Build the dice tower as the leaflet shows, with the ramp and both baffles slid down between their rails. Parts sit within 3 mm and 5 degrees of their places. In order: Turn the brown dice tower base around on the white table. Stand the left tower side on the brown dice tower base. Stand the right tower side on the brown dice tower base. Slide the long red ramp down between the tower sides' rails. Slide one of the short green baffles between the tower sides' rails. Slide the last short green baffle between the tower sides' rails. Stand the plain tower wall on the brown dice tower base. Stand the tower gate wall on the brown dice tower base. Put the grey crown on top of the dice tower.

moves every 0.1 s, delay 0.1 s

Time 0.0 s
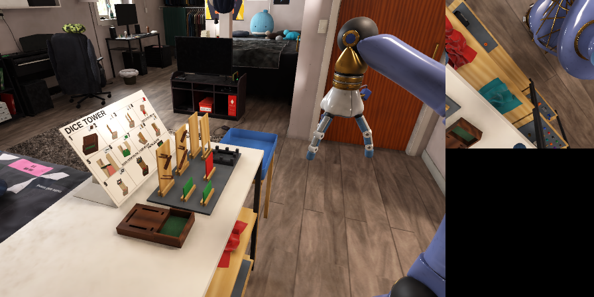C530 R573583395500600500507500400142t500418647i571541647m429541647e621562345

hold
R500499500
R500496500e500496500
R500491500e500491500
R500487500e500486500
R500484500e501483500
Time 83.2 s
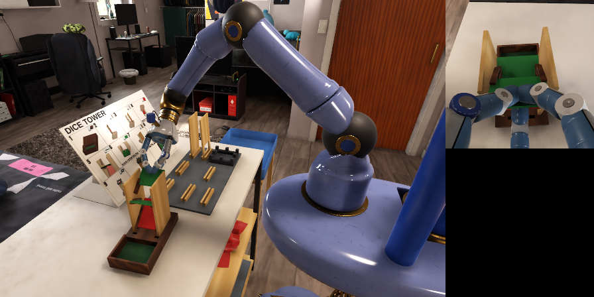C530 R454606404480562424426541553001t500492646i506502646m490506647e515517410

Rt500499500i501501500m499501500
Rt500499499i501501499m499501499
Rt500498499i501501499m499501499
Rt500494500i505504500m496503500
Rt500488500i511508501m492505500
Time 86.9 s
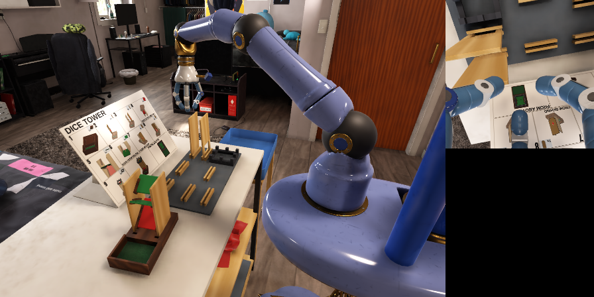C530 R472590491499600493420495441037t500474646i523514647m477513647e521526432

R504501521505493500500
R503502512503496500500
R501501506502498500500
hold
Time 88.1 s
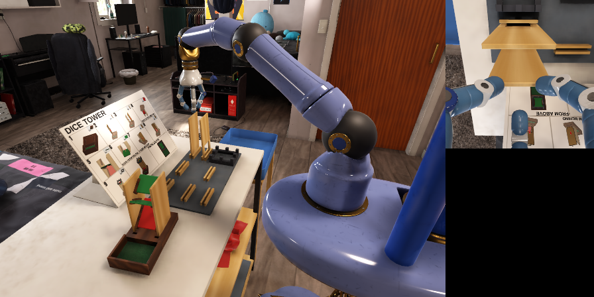C530 R474598499499600500426499433037t500474646i523514647m477513647e521528433

R501516500500501500500t500505500i496497500m504497500
R500510500t500502500i498499500m502499500
R500505499t500505498i493496497m507496497
Rt500501500i499499500m502499500
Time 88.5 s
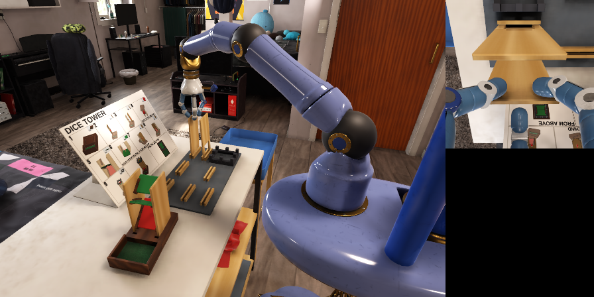C530 R474604499499600499425499433030t500477646i520512647m480511647e521529434

Rt500504499i495497498m506497498
Rt500499501i500500501m500500501
Rt500503501i497498501m503498501
Rt500503501m502499501
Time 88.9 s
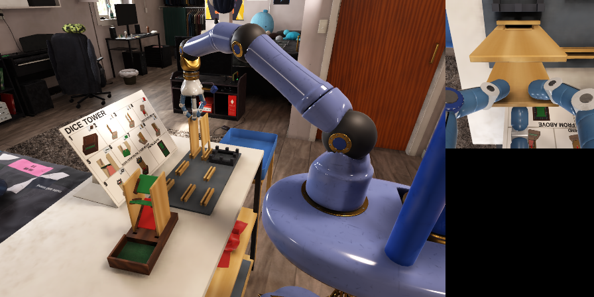C530 R474604499499600500425499433022t500480646i516509646m484509646e521529434

Rt500504500i496498500m504498500
Rt500505500i495497500m505497500
Rt500505500i495497500
Rt500505500i496497500m504498500
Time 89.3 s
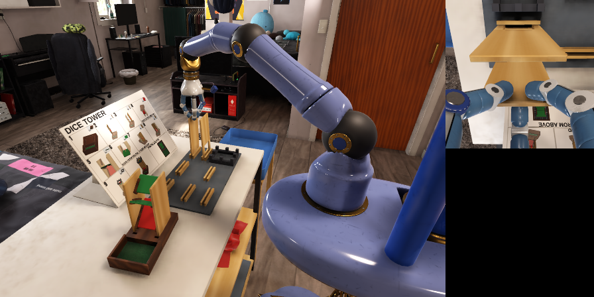C530 R474604499499600500425499433012t500486647i512507647m488507647e521529434

Rt500505500i495497500m501500500
Rt500499500i494497499
Rt500499500i494497499
Rt500504498i495498497m507496496
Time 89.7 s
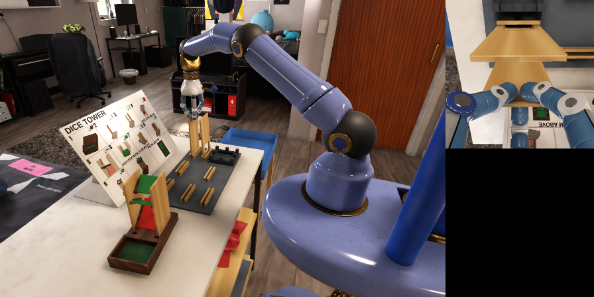C530 R474604499499600500425499433008t500487647i508503647m488507648e521529434

Rt500512494i487494491m515491491
Rt500518491i480490485m523487485
R500499500t500517491i479490484m525486483
R500495500
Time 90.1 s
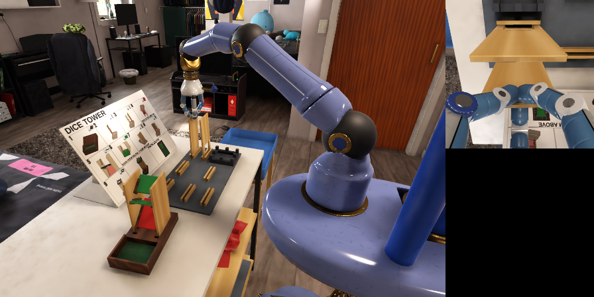C530 R474604499499600500425499433001t500492645i506501645m490506647e521529434

R500490500
R501484500
R501482498500499500500
R499485492500496500500
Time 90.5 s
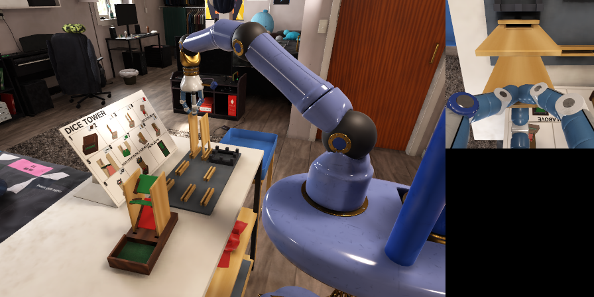C530 R474598499499600500426499433001t500492645i506501645m490507647e522527433

R497490483500493500500t500515491m523486484
R495492472500489500500e499479478
R494493463500485500500
R493493457500481500500
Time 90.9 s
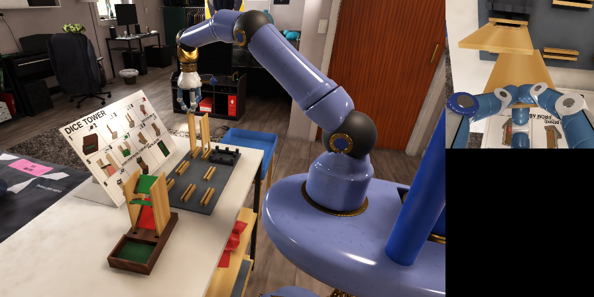C530 R472595487499600500437499422001t500492645i506501645m490507647e522518424

R492492454500477499500
R492493453501475499500
R492494453501474500500
R492494455500474500500
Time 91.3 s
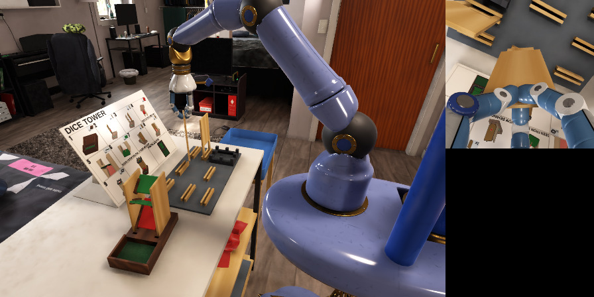C530 R469592467499600502470501405001t500492645i506501645m490507647e526507413

R492494456500473499500
R492496457500473499500
R491497457500474499500
R490499456500474499500
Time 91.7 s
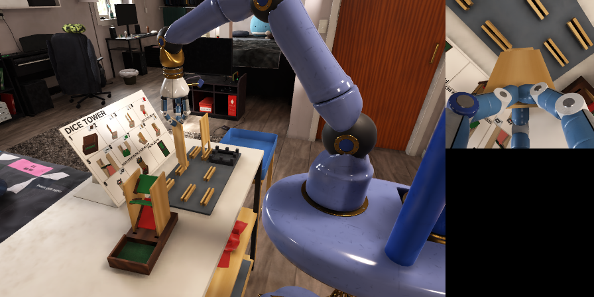C530 R465590448499600502510502401001t500492645i506501645m490507647e530502405

R489502456500473499500
R489504454500473499500
R490505454500474499500
R490505454500476500500
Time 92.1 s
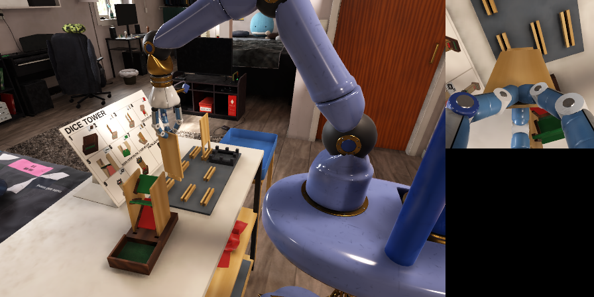C530 R460592428500600503549503413001t500492645i506501645m490507647e530500399

R491506457500479500500
R492508463500483499500
R493508470500488500500e494501489
R496507479500492500500
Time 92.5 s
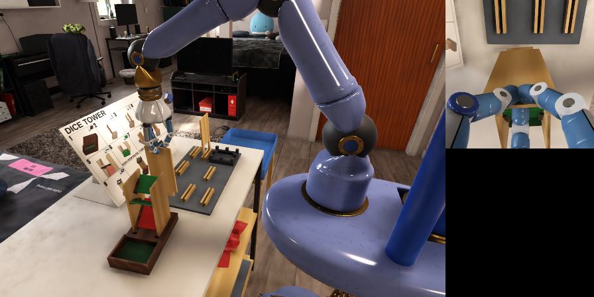C530 R456595412499600503570503429001t500492645i506501645m490507647e529500394

R498505487499496500500
R499503495499498500500
hold
R500500500
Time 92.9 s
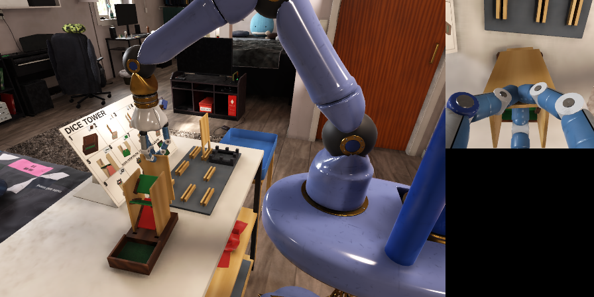C530 R456597408500600503573502432001t500492645i506501645m490507647e528500393

hold
R500500500
R500500499499501501500
R500501497497502501500
R500502496495503501500
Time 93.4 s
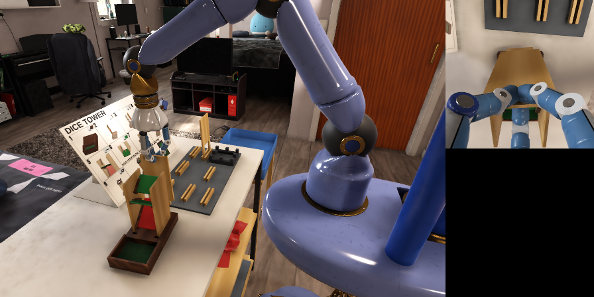C530 R456597408499600501572502430001t500492645i506501645m490507647e528500394

R499502495494504501500
R499502495495504502500
R500501496496503501500
hold
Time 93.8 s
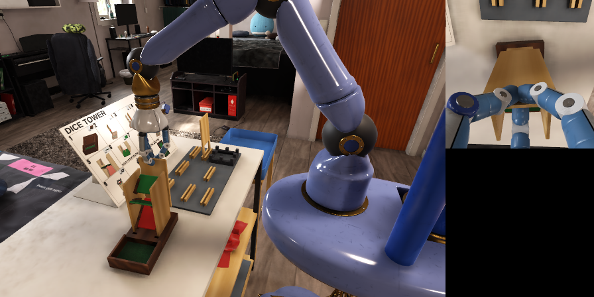C530 R455598405497600494568498427001t500492645i506501645m490507647e528500395

R500500500
hold
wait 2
R499500499
R498502497
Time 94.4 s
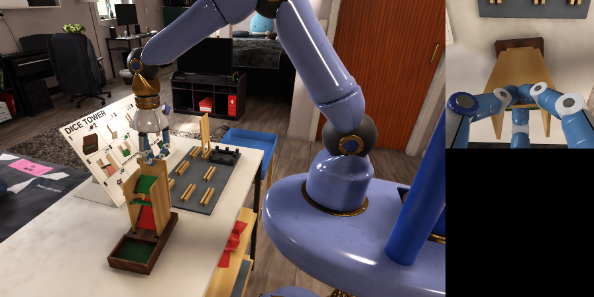C530 R455598405497600493568497427001t500492645i506501645m490507647e528500395

R499503497
R500504499
R500505500
R500505500
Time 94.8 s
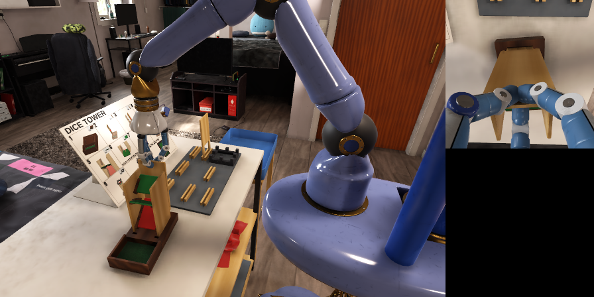C530 R455600405497600493568497427001t500492645i506501645m490507647e527501395

R500505499
R500505498501500500500
R500504497502500500500
R500504497502500500500
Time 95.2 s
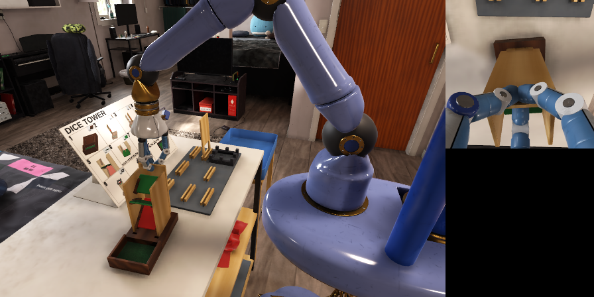C530 R455602404497600494568498427001t500492645i506501645m490507647e526501395

R500504499
R500505500
R500505500
R500503500
